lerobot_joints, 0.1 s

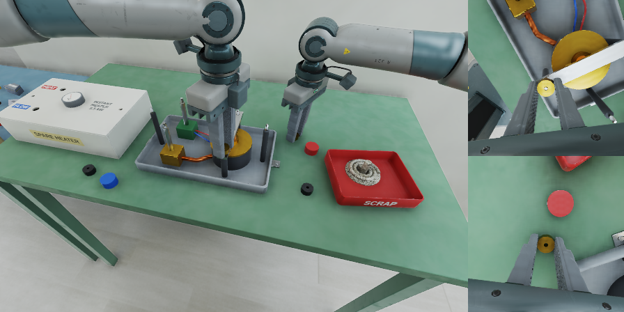R joints 96 45 -94 103 -86 89 -160, 604 -254 837, 0 0 -100, -61 79 0, 26. L joints 108 13 -92 107 107 -86 -36, 490 -40 927, 0 0 -100, 77 -64 0, 26. Torso joints 555. Camera 134 -13 1280, 68 -9 -73, -14 -99 0
{"right_j1.pos": 96.1, "right_j2.pos": 45.4, "right_j3.pos": -94.3, "right_j4.pos": 103.5, "right_j5.pos": -86.0, "right_j6.pos": 88.8, "right_j7.pos": -160.0, "right_grip.pos": 21, "left_j1.pos": 107.8, "left_j2.pos": 12.5, "left_j3.pos": -92.4, "left_j4.pos": 107.1, "left_j5.pos": 106.8, "left_j6.pos": -86.3, "left_j7.pos": -35.7, "left_grip.pos": 21, "t1.pos": 554.7}

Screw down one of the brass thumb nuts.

{"right_j1.pos": 96.0, "right_j2.pos": 45.3, "right_j3.pos": -94.3, "right_j4.pos": 103.4, "right_j5.pos": -86.0, "right_j6.pos": 88.8, "right_j7.pos": -160.0, "right_grip.pos": 0, "left_j1.pos": 104.5, "left_j2.pos": 12.7, "left_j3.pos": -88.6, "left_j4.pos": 107.1, "left_j5.pos": 104.7, "left_j6.pos": -90.0, "left_j7.pos": -72.4, "left_grip.pos": 0, "t1.pos": 554.7}
